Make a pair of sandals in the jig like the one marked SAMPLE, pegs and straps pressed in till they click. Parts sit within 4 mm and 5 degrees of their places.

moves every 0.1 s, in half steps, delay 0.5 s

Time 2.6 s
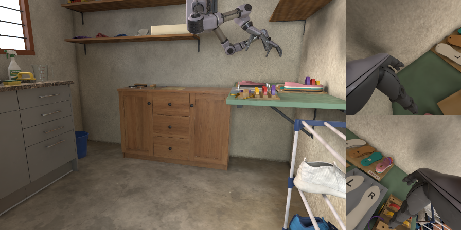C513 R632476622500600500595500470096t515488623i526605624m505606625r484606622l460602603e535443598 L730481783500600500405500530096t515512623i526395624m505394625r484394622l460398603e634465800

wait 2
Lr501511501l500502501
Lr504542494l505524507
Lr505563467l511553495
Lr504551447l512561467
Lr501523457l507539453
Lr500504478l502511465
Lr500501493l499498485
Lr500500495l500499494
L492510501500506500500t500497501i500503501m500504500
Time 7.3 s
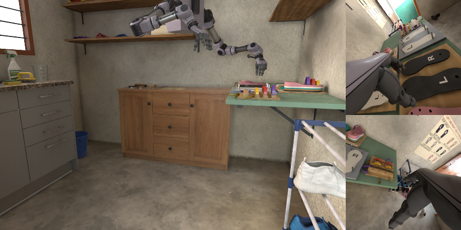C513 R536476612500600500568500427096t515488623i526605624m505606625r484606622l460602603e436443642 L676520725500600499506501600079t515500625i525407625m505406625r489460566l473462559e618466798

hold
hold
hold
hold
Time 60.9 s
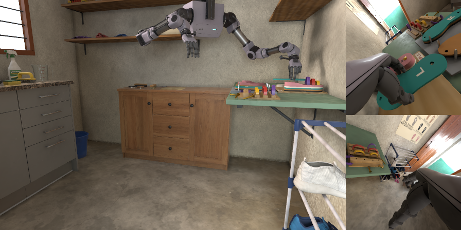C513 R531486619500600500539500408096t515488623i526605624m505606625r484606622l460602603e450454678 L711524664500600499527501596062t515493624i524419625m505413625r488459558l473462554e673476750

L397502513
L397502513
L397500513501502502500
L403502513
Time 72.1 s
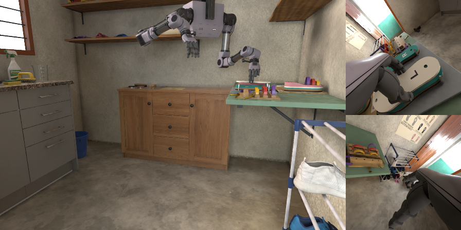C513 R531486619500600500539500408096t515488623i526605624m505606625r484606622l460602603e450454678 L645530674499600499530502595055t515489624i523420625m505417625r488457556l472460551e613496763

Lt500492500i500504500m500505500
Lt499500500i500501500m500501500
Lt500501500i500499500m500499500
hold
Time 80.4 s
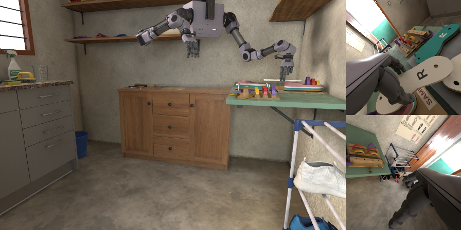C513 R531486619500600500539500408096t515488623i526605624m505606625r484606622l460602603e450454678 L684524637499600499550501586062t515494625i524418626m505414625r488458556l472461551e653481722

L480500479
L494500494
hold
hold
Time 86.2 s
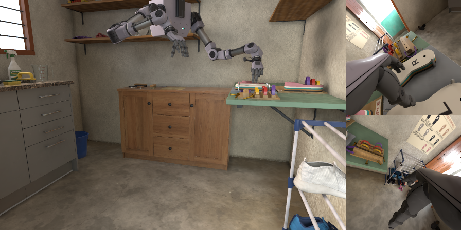C513 R510486594500600500568500426096t515488623i526605624m505606625r484606622l460602603e414454622 L644528656500600499525501597078t515500624i525408626m505407625r489460566l473462559e587479724

L529502600
L529502600
L531502599
L532500601
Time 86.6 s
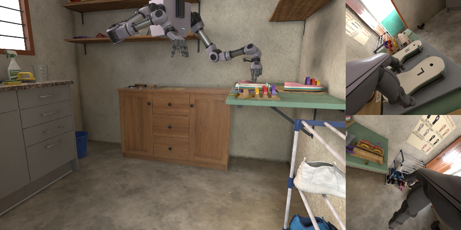C513 R510486594500600500568500426096t515488623i526605624m505606625r484606622l460602603e414454622 L651528679500600499524501597078t515500624i525408626m505407625r489460566l473462559e592482744

L530500602
L530502602
L529502600
L530502602
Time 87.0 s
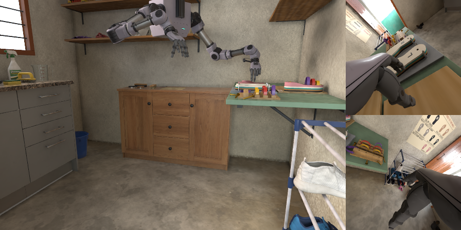C513 R510486594500600500568500426096t515488623i526605624m505606625r484606622l460602603e414454622 L658528704500600499524501597078t515500624i525408626m505407625r489460566l473462559e598475770

L530502602
L529502600
L527502594
L523500577
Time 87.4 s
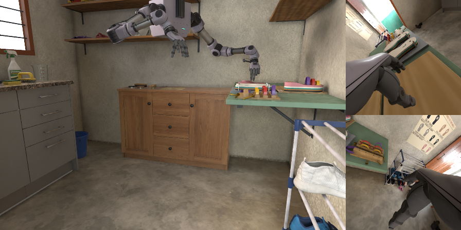C513 R510486594500600500568500426096t515488623i526605624m505606625r484606622l460602603e414454622 L664528723500600499524501597078t515500624i525408626m505407625r489460566l473462559e602468782

L516500554
L507500527
hold
hold
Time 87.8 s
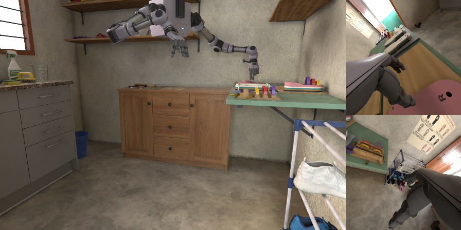C513 R510486594500600500568500426096t515488623i526605624m505606625r484606622l460602603e414454622 L670529746500600498524501597078t515500624i525408626m505407625r489460566l473462559e605458791

hold
hold
L502522499
L502540499
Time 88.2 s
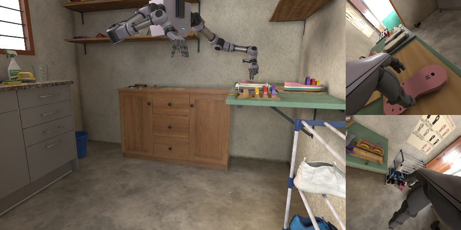C513 R510486594500600500568500426096t515488623i526605624m505606625r484606622l460602603e414454622 L673529756500600498524502597078t515500624i525408626m505407625r489460566l473462559e607455792

L499544496
L498536501
L501530502
L500526500
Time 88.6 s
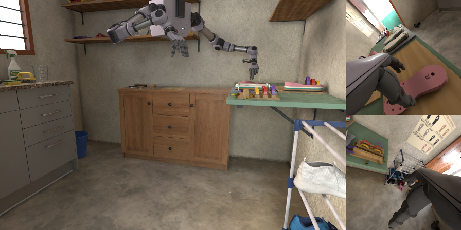C513 R510486594500600500568500426096t515488623i526605624m505606625r484606622l460602603e414454622 L673529756500600499524501597078t515500624i525408626m505407625r489460566l473462559e607455792

L499516498
L500506500
hold
hold
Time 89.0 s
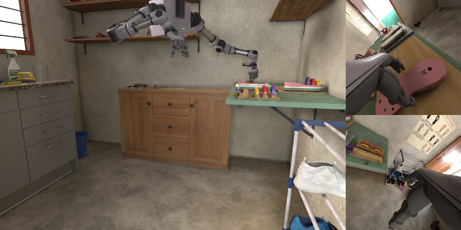C513 R510486594500600500568500426096t515488623i526605624m505606625r484606622l460602603e414454622 L673538756500600499524501597078t515500624i525408626m505407625r489460566l473462559e608459785

Lt500498500i500501500m500502500
Lt500495500i500504500m500505500
Lt500491500i499507500m500508500
Lt500489500i499510500m500510500
Lt500489500i499511500m500511500
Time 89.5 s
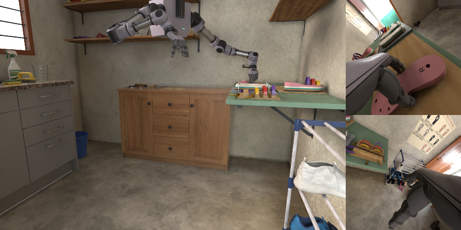C513 R510486594500600500568500426096t515488623i526605624m505606625r484606622l460602603e414454622 L673541755500600499524501597078t515500624i525408626m505407625r489460566l473462559e609461781

Lt500489500i499511500m500511500
Lt500502500i499511500m500499500
Lt500495500i500500499m500502499
Lt501486499i500502499m500505498r500499498l500500498
Lt502476498i500505499m500510498r500500497
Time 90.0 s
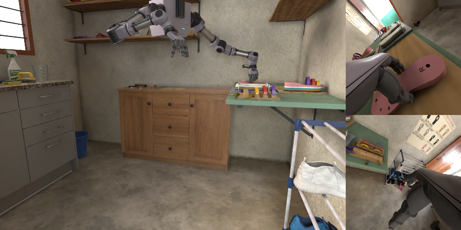C513 R510486594500600500568500426096t515488623i526605624m505606625r484606622l460602603e414454622 L673541755500600499524501597058t515490624i524418626m505416626r489460566l473462559e609461781

L500494500t502478497i499508499l500500497
L500470500t501478497i499510499m500512498r500500497
L500442494t501479497i499511499r500500497l500500498
L491430467l500500498
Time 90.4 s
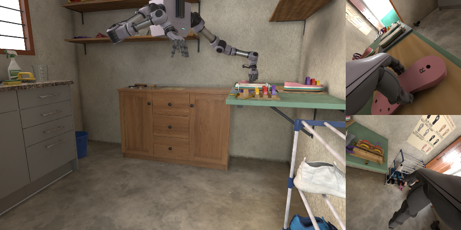C513 R510486594500600500568500426096t515488623i526605624m505606625r484606622l460602603e414454622 L673541755500600499524501597058t514492624i523421626m505417626r489460566l473462559e609461781

L479438437r500500497l500500498
L469462413
L465486400r500499497l500499498
L465498396
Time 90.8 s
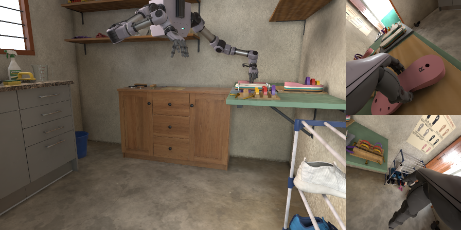C513 R510486594500600500568500426096t515488623i526605624m505606625r484606622l460602603e414454622 L673536755500600499524501597055t515489624i523420625m505417625r489460562l473462556e608460784

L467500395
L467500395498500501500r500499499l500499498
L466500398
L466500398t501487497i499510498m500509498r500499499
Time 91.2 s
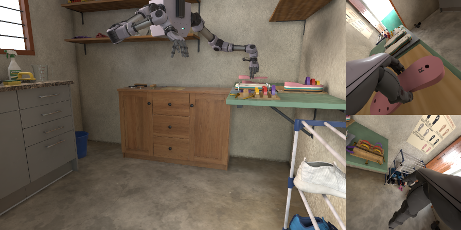C513 R510486594500600500568500426096t515488623i526605624m505606625r484606622l460602603e414454622 L667525738500600499524501597054t514488624i523421625m505418625r488460558l473462554e604458792

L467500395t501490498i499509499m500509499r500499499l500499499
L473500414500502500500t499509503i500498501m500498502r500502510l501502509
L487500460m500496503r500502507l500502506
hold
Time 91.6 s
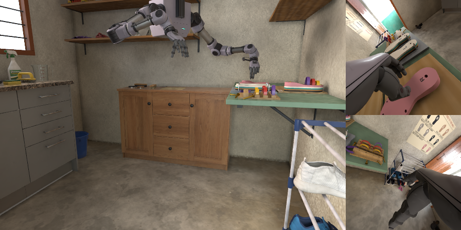C513 R510486594500600500568500426096t515488623i526605624m505606625r484606622l460602603e414454622 L660526715500600499524501597025t516470622i523430624m505428623r488458556l472460551e601470781

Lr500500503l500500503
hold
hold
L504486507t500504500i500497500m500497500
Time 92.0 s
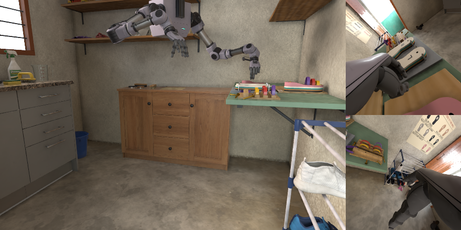C513 R510486594500600500568500426096t515488623i526605624m505606625r484606622l460602603e414454622 L654525698499600499525502597019t516468623i522434624m505432624r489460561l473462555e597477768

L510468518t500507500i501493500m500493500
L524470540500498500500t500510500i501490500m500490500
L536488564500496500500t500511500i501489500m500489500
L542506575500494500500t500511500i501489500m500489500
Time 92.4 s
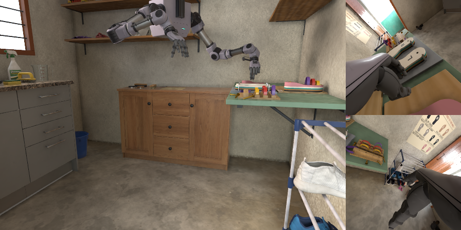C513 R510486594500600500568500426096t515488623i526605624m505606625r484606622l460602603e414454622 L654525698499600499525501597031t515476624i523430625m505430625r489460566l473462560e597477767

L540522569500494500500t500511500i501489500m500489500
L529534549t500510500i501490500m500490500
L511540522
L502532506
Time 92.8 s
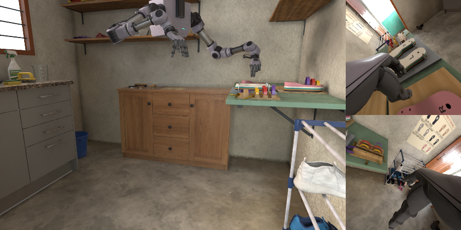C513 R510486594500600500568500426096t515488623i526605624m505606625r484606622l460602603e414454622 L658520704500600499524501597047t515484624i523422625m505422625r489460566l473462560e600474771

hold
hold
hold
L500500500
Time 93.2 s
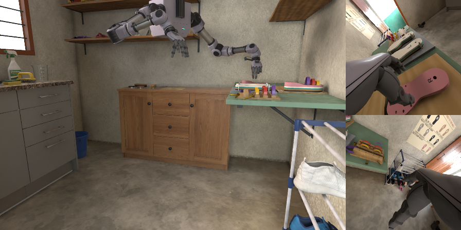C513 R510486594500600500568500426096t515488623i526605624m505606625r484606622l460602603e414454622 L665526717499600499521502598073t515497625i525409625m505409626r489460566l473462560e603469779

L500506500
L500524500
L500540500
L500540500
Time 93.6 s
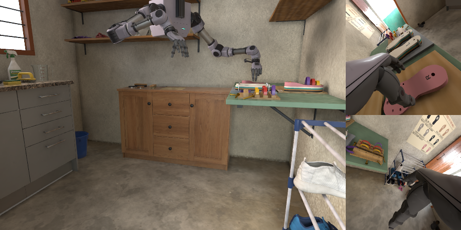C513 R510486594500600500568500426096t515488623i526605624m505606625r484606622l460602603e414454622 L665529717500600499521501598077t515499624i525407625m505407625r489460566l473462560e602470777

L500534500
L503530501
L500526500
L500514500
hold
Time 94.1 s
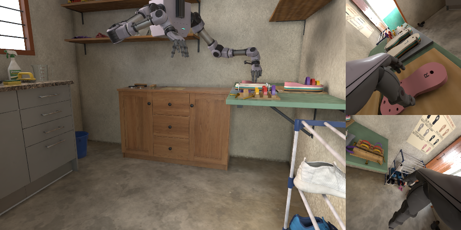C513 R510486594500600500568500426096t515488623i526605624m505606625r484606622l460602603e414454622 L665534717499600499521501598077t515499624i525407625m505407625r489460566l473462560e602471774

hold
hold
Lt500498500i500503500m500502500
Lt500494500i499507500m500506500
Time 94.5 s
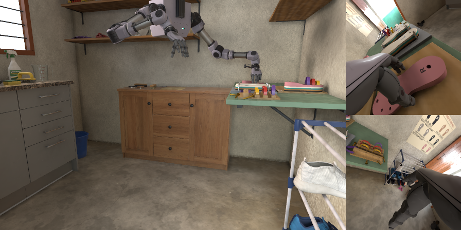C513 R510486594500600500568500426096t515488623i526605624m505606625r484606622l460602603e414454622 L665541717499600499521502598077t515499624i525407625m505407625r489460566l473462560e601473770

Lt500491500i499510500m500509500
Lt500489500i499511500m500511500
Lt500489500i499511500m500511500
Lt500502500i499511500m500500499
Lt500499500i500501500m500501499
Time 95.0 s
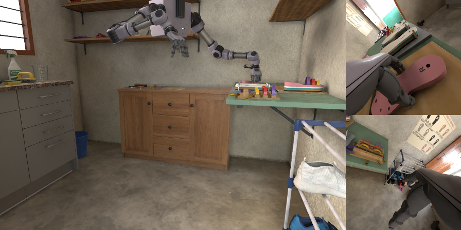C513 R510486594500600500568500426096t515488623i526605624m505606625r484606622l460602603e414454622 L665541717500600499521501598075t515498624i525409625m505408625r489460566l473462560e601473770

Lt501489500i500502500m500504499r500500499l500500498
Lt502479498i500504499m500508499r500500497
Lt502477497i499508499m500510498l500500497
L499492498t501480497r500500497
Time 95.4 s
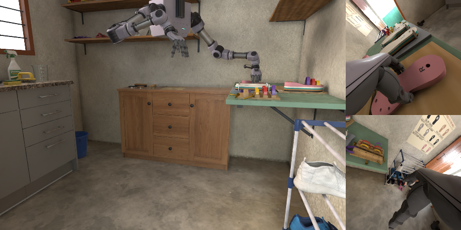C513 R510486594500600500568500426096t515488623i526605624m505606625r484606622l460602603e414454622 L665541717500600499521501598057t515492625i523421625m505417626r489460566l473462560e601473770

L499464498t501479497i499511499m500512498r500500497l500500498
L497440491l500500498
L487432466r500500497l500500498
L474440435
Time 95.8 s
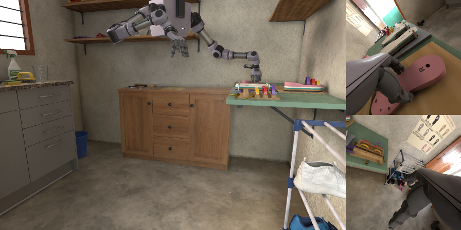C513 R510486594500600500568500426096t515488623i526605624m505606625r484606622l460602603e414454622 L665541717500600499521501598056t515490625i523420625m505417625r489460564l473462558e601473770

L467466414r500499497l500499498
L463488403498502501500
L460498399
L461500401500502500500m500512498r500499499l500499498
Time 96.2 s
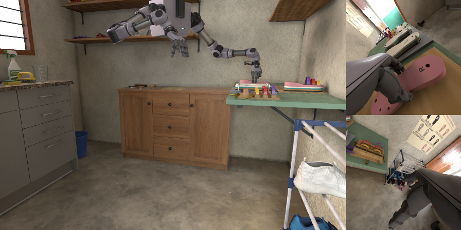C513 R510486594500600500568500426096t515488623i526605624m505606625r484606622l460602603e414454622 L665532716500600499521501598055t515489624i523421625m505417625r489460561l473462555e602472774

L463500401500502500500
L462498399
L460498399500502500500r500499499l500499499
L461500401
